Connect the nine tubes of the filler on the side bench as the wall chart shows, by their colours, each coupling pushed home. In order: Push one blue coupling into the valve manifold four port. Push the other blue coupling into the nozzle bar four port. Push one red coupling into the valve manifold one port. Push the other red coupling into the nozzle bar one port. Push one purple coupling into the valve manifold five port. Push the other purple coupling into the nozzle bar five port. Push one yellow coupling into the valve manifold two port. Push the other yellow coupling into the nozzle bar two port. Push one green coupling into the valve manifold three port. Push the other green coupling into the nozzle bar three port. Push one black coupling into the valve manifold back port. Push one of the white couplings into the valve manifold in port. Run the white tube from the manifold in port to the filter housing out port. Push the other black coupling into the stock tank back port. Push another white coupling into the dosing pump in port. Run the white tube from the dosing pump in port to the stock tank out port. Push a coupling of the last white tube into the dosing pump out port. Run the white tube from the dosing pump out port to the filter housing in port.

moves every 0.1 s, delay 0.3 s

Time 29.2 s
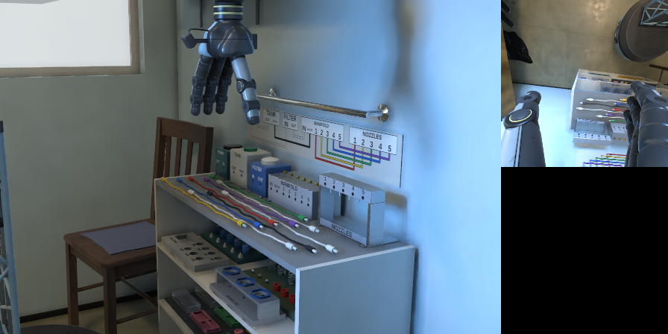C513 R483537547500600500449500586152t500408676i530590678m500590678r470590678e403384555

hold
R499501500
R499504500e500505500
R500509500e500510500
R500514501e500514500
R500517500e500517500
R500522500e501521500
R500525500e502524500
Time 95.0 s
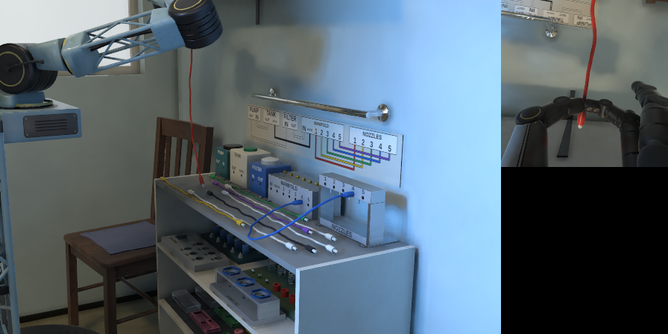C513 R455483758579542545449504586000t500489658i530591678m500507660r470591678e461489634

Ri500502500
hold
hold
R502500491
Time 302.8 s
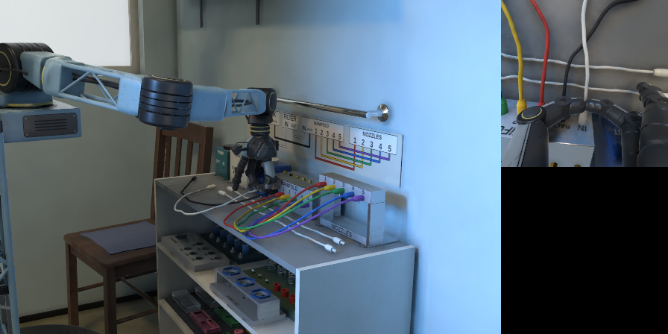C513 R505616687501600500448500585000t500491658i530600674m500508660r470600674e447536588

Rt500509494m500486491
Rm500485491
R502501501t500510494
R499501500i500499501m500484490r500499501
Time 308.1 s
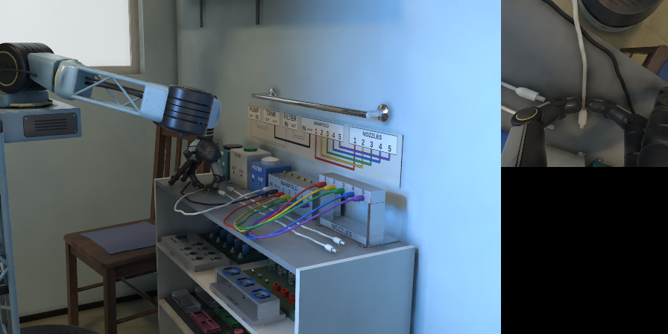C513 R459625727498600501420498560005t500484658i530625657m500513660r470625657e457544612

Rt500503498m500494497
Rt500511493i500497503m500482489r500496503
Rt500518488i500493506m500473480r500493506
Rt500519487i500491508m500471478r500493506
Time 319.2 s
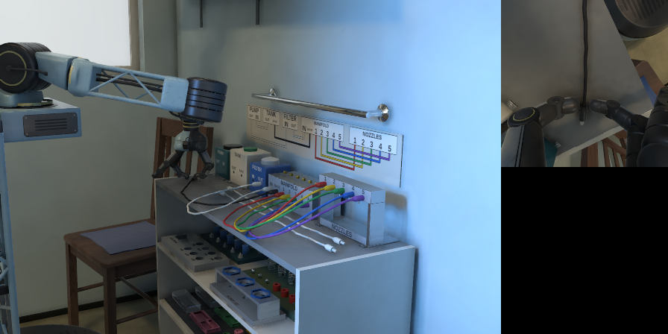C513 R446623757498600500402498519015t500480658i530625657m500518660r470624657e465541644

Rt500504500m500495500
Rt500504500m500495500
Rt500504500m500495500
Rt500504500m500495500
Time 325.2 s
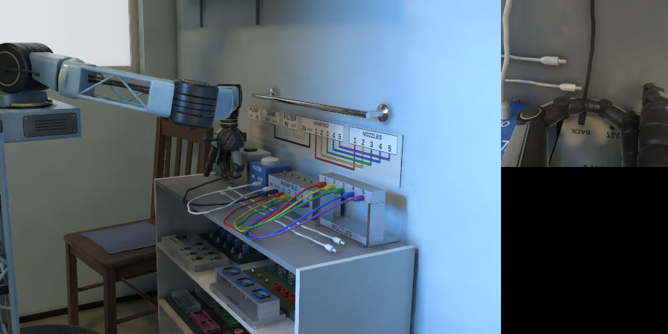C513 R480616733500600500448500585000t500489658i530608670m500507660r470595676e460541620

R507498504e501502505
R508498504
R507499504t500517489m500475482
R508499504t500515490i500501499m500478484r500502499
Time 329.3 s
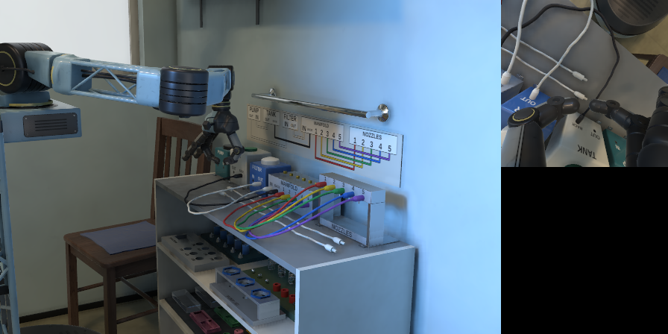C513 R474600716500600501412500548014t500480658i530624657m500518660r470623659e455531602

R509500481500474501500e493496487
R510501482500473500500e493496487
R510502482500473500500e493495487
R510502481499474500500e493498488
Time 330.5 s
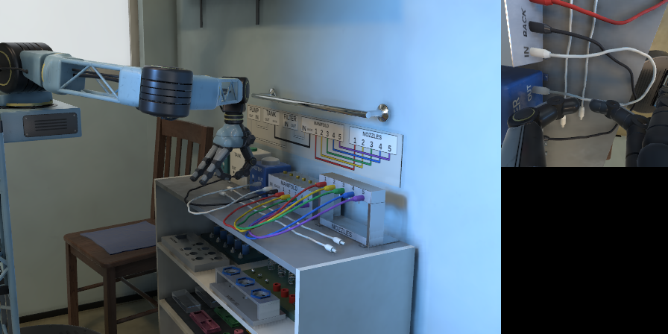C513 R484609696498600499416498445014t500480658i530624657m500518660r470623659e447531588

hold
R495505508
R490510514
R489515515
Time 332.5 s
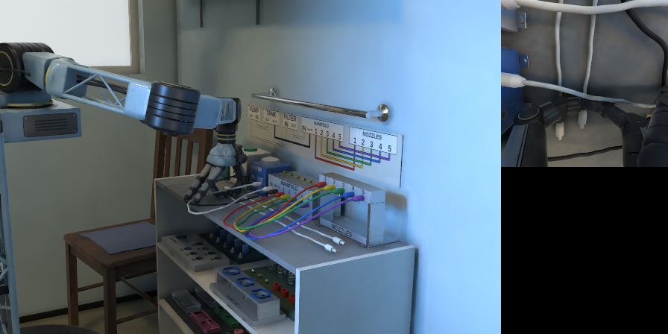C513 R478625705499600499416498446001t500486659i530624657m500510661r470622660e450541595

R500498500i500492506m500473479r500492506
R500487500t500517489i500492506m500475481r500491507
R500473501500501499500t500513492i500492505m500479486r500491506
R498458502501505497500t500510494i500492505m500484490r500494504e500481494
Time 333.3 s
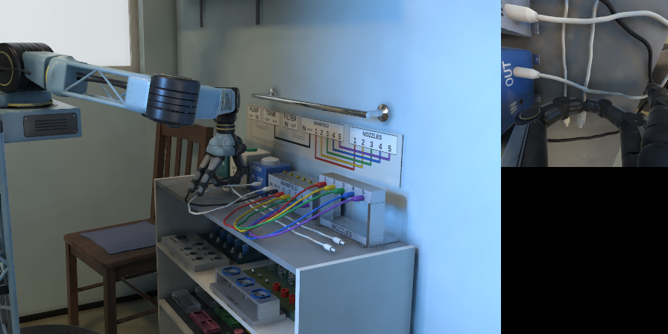C513 R478614705501600500414501448000t500488658i530609668m500506660r470607671e450535594

R496445507508514491500t500515490i500493503m500477483r500497501e496478492
R496445507509513490500t500517489m500474481r500499500e495480490
R497445507511513490500t500518487m500472478r500501499e493481489
R498446508512513489500r500497501e494481491
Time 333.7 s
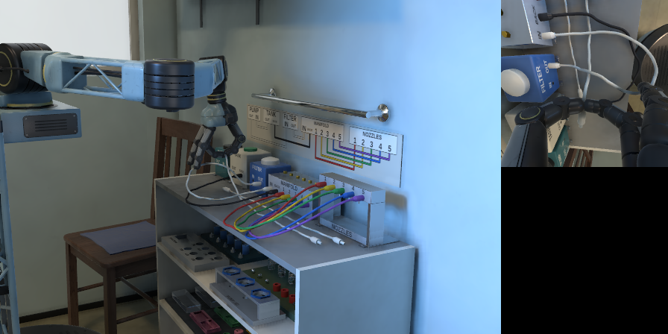C513 R476590708513599507406514469000t500489658i530599674m500506660r470605672e449525590

R499447509513513488500t500518487e495486493
R499446509515513488500e494488492
R499448508516513489500r500496502e495492494
R500447509517514490500r500495502e497491496
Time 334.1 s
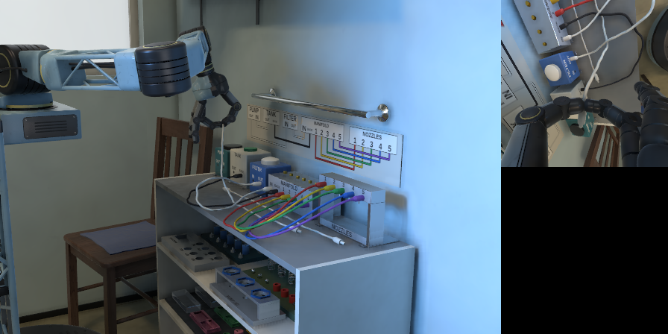C513 R475565712531593518406533492000t500489658i530595676m500506660r470603673e446517586

R501446510519515490500e499493500
R502448509520515492500e500497499
R502452508522515494500e501501502
R503457508524516496500e503507504
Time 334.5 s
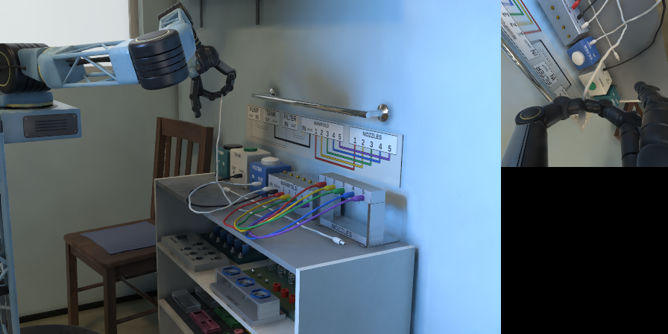C513 R476541716551581529414547521000t500489658i530595676m500506660r470596676e444511583

R503462507525516497500e505513507
R504463507525515499500e507514510
R504462507525514500500e508511512
R504462507521512500500e510507514
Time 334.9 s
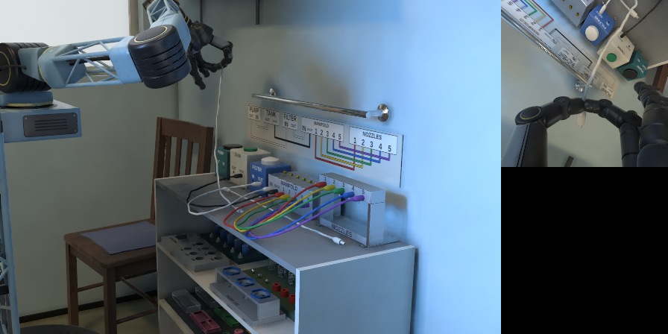C513 R477520719566564539428542555000t500489658i530595676m500506660r470594676e445511584

R505463507517509500500e509501514
R505466506512506500500e507494512
R505470505508504500500e505489510
R503475504505502500500
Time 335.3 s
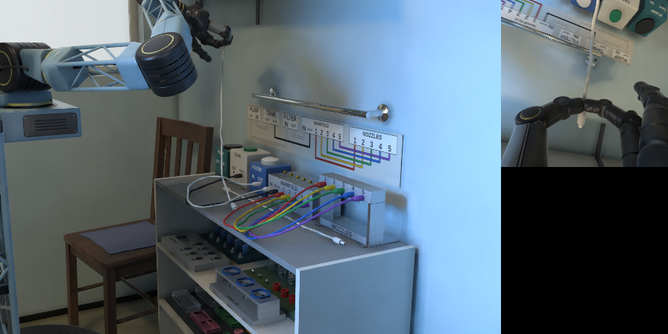C513 R479502722576549543443518580000t500489658i530595676m500506660r470594676e448515589

R503481503503501500500
R503485502502501500500
R502487502502501500500
R501490502t500516490i500498501m500476483r500499501
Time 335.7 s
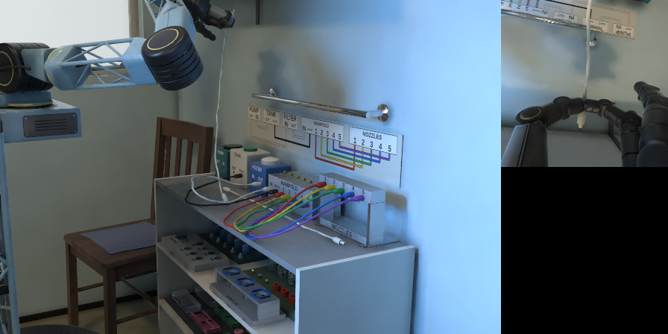C513 R481489725578544545448506585000t500489658i530595676m500506660r470594676e451511594

R501493501t500512492i500494503m500480487r500495502
R501496501t500509494m500485491
R500498501t500509495i500498501m500486492r500498500
R500499500i500502499r500502499
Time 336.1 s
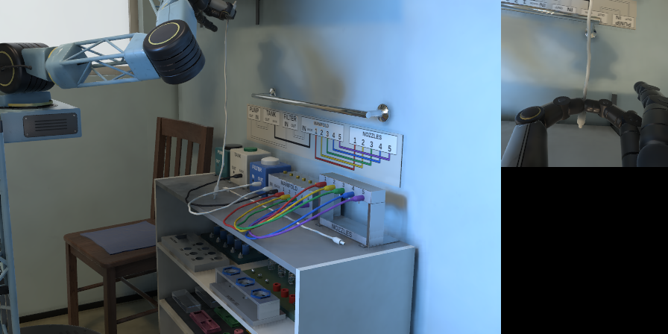C513 R482483725579543545449504586000t500489658i530595676m500506660r470594677e451508596

R500499500i500503498m500486491r500504499
Ri500503499r500503499
Ri500502499
Rr500501499
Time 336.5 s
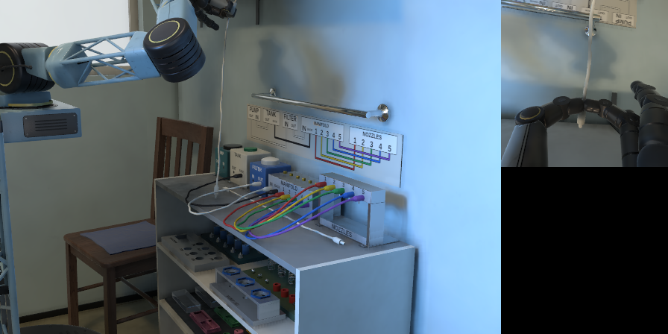C513 R482482726579543545449504586000t500488658i530591678m500506660r470590678e452507596

Ri500501500
hold
hold
R502498497501500500500
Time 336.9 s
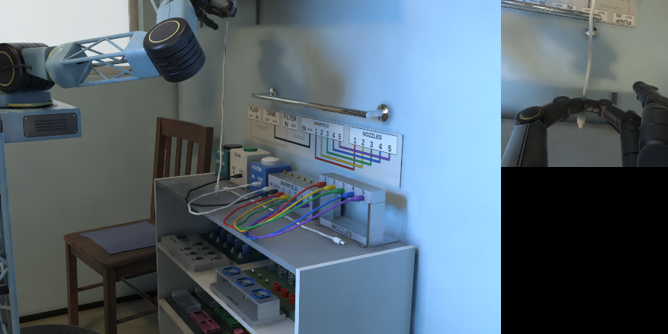C513 R482482726579542545449504586000t500488658i530593677m500506660r470593677e452507596

R505495495
R505495494
R504495496
R504496497
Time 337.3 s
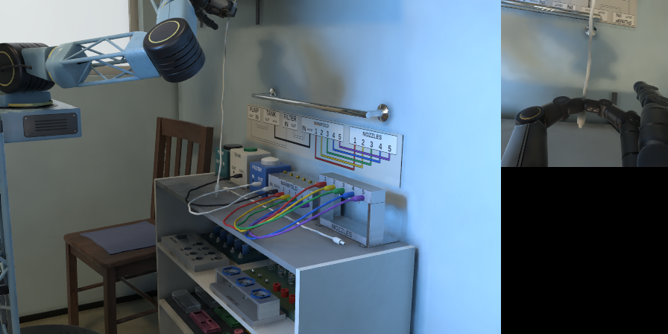C513 R482482725579542545449503586000t500488658i530595677m500506660r470594676e451508596

R503497497
hold
hold
hold
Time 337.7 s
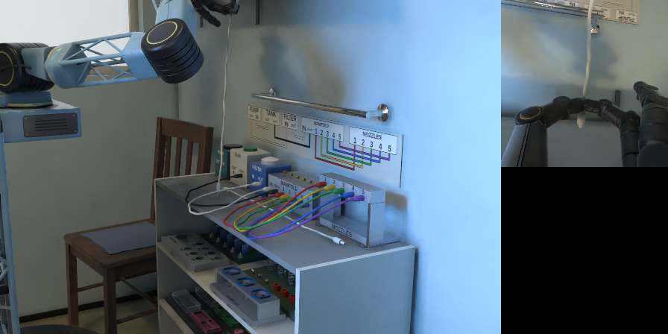C513 R484480723579542545449503586000t500488658i530595677m500506660r470594676e451508594

R500500500
hold
hold
hold
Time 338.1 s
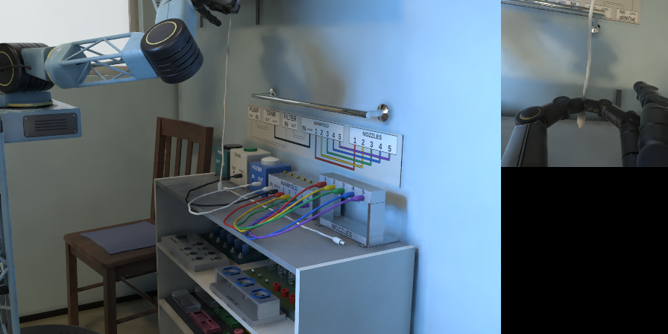C513 R485479723579542545449503586000t500488658i530595677m500506660r470594676e450508594

hold
hold
hold
hold
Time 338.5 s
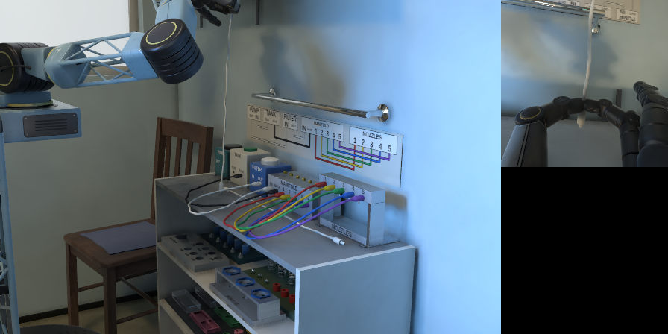C513 R485479723579542545449503586000t500488658i530595677m500506660r470594676e450508594

hold
hold
hold
hold
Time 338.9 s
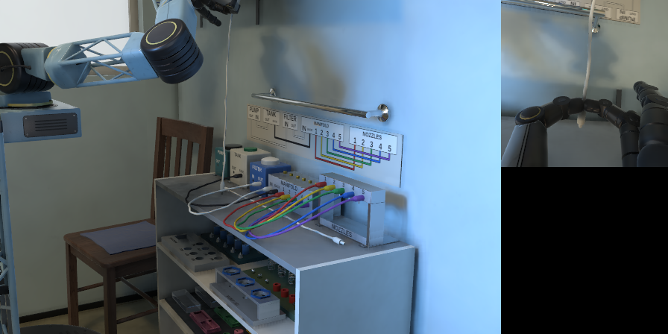C513 R485479723579542545449503586000t500488658i530595677m500506660r470594676e450508594

hold
hold
hold
hold
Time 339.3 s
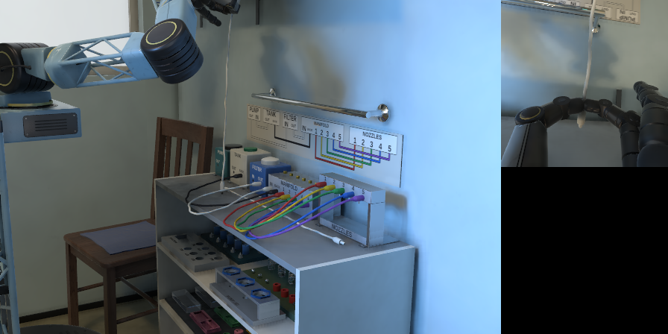C513 R485479723579542545449503586000t500488658i530595677m500506660r470594676e450508594

hold
hold
hold
hold
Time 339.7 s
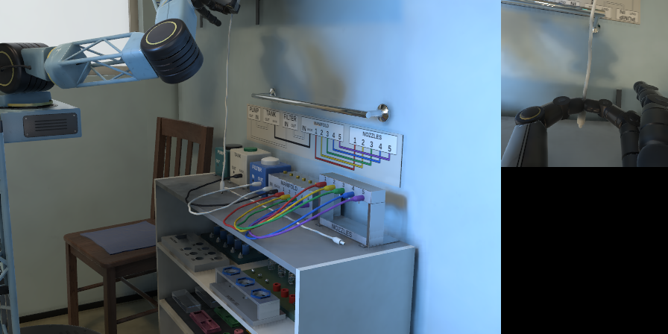C513 R485479723579542545449503586000t500488658i530595677m500506660r470594676e450508594

R494500493
R487500485
R480500477
R475501475t500510494m500484490
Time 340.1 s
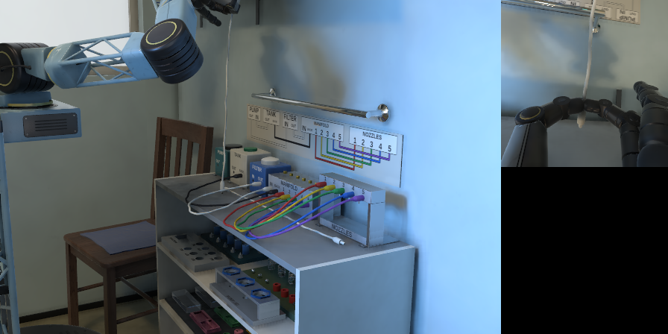C513 R485479723579542545449503586000t500488658i530595677m500506660r470594676e450508594

R470504477
R467507480499500501500t500512492m500482487
R467513484499500502500t500514491m500479485e482487478
R467520487498500505500t500516490m500476483e481482479
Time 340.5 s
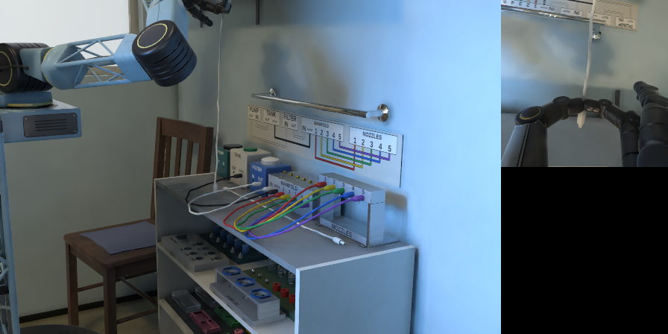C513 R476480714579542545449503586000t500488658i530595677m500506660r470594676e446509586

R463527491494500511500t500517488m500474480e489477492
R462532497490501518500t500519487m500472478e501473508
R463535503487501523500
R467537508486501525500
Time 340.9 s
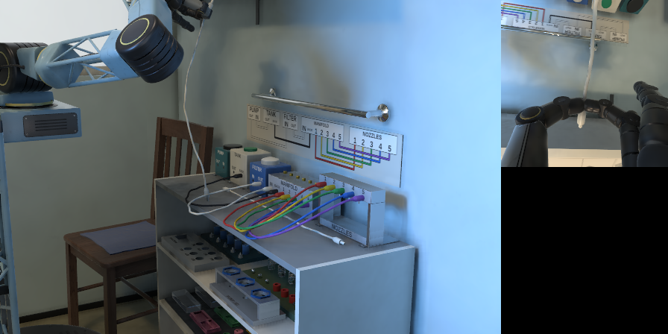C513 R462485707578544545449503586000t500489658i530595677m500506660r470594676e439506578

R474539516487500524500e504461523
R481541524488500521500e506464525
R483540528489498517500m500471478e517482537
R484540533490496514500e523493544
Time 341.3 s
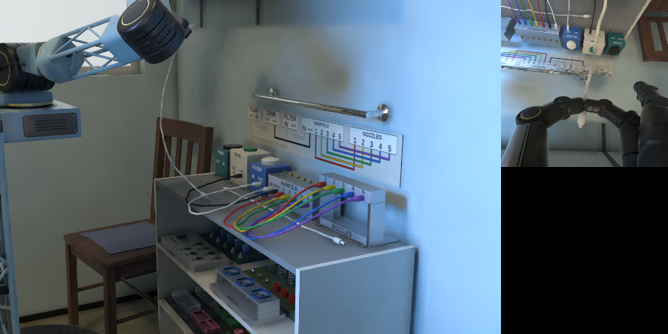C513 R446501707561571535449501586000t500489658i530595677m500507660r470594676e441495583

R484540535491495512500e514480540
R482539534491495510500e511477540
R483539533492495510500t500521485m500469476e517495544
R486541533494496510500e521511545
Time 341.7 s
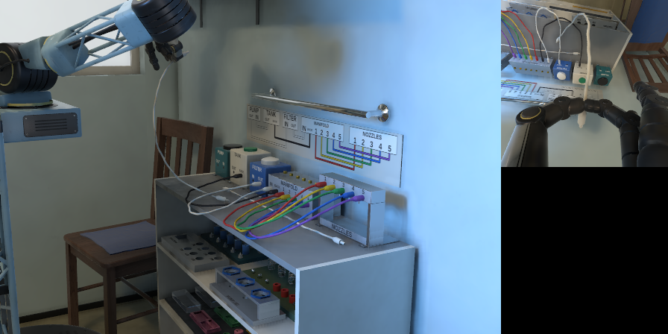C513 R438519719539589523447502585000t500488659i530595677m500508661r470594676e447484598

R489543531495497510500m500469475e520518543
R492544529495499509500e518521540
R498545530496500509500e516526538
R504545532496500508500e515529536
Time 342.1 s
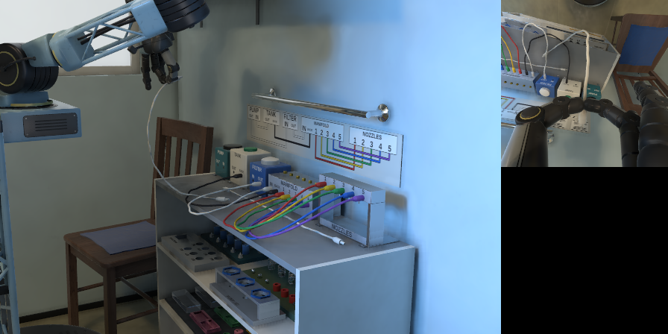C513 R430537734524596513441504581000t500488660i530595677m500508662r470594676e454480617

R510544530497499507500e512530533
R514545528497500506500e510530528
R518546521498500505500e508532518
R522547515499500503500e506533510
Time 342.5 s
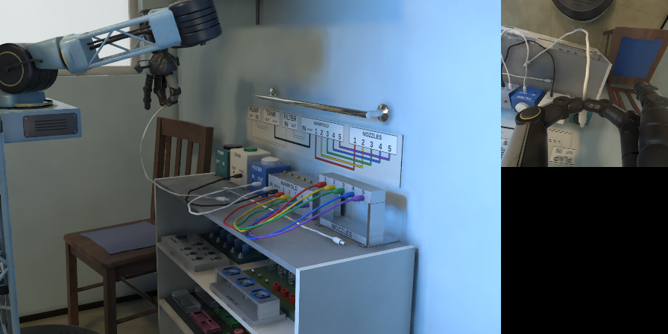C513 R429557747511599506440502580000t500488660i530595677m500508662r470594676e462490635

R526546507500501502500e504531501
R529546502500503502500e503530494
R532545500500503501500e502529492
R532545500500503500500t500521484
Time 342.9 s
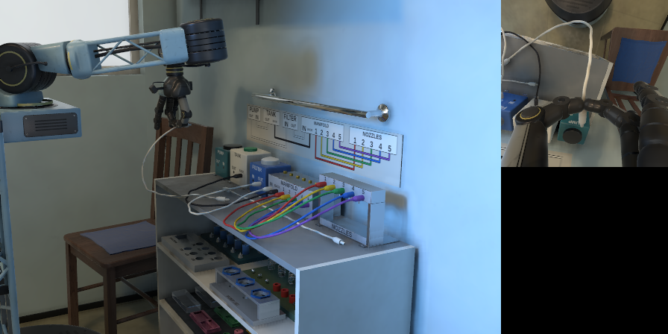C513 R436578756503600501440501580000t500488660i530595677m500508662r470594676e466504645

R530545504500504500500
R527544508501504500500e500526506
R520536510501503499500e500524507
R513525509
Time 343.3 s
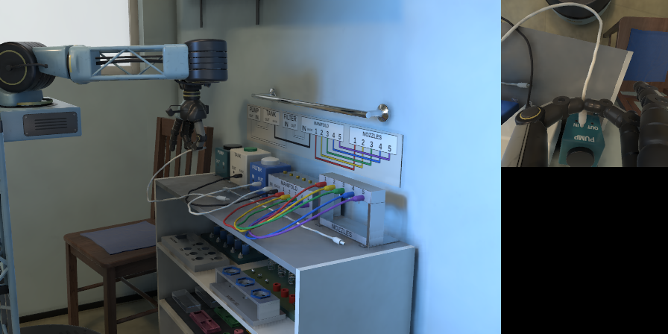C513 R449598757500600499443500582000t500488660i530595677m500508662r470594676e467517644

R506512506
hold
hold
hold
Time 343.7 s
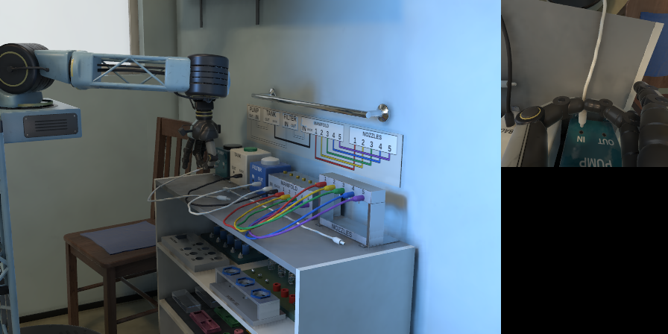C513 R458614761499600499447500585000t500488660i530595677m500507662r470594676e467526648

R501500500
hold
hold
hold
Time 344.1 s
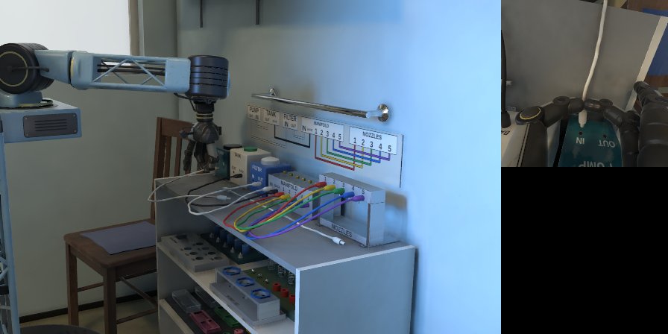C513 R458615761500600500447500585000t500488660i530595677m500507662r470594676e467526648

hold
hold
hold
hold
